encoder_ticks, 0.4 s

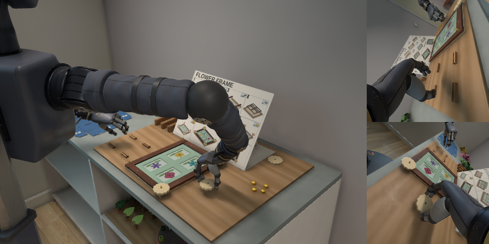R joints 51 97 -94 98 141 -42 -103, 306 -469 57, -1 -1 -100, 41 91 -1, 53, tips 15 12 124, 25 79 125, 6 80 125, -10 41 57, -21 40 52. L joints 66 40 -105 100 68 0 -32, 500 1 76, 45 -36 -82, 4 92 -38, 48, tips 15 -15 124, 23 -78 125, 6 -79 125, -10 -40 66, -21 -39 60. Torso joints 753. Base. Camera -574 -769 748, 82 36 -44, 38 -93 -5
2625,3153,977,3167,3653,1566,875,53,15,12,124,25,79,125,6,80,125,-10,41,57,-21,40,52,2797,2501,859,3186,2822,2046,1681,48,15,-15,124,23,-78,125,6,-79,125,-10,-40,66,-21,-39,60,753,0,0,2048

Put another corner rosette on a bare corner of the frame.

2594,3119,1045,3340,3434,1689,1182,38,16,24,123,23,71,124,6,78,124,-10,42,56,-21,41,51,2797,2501,859,3185,2822,2046,1681,49,16,-14,124,24,-79,125,6,-79,125,-10,-40,65,-21,-39,60,753,0,0,2048
